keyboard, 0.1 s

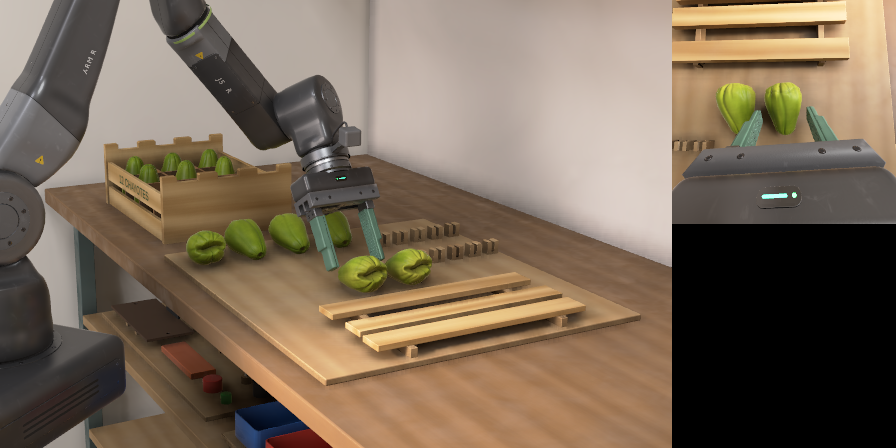R 29 455 1460, 28 84 -46, -84 -1 -54, 64. Camera 505, 0 27 96, 100 -1 0

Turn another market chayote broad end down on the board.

> d1 f4 s2 k1 l1
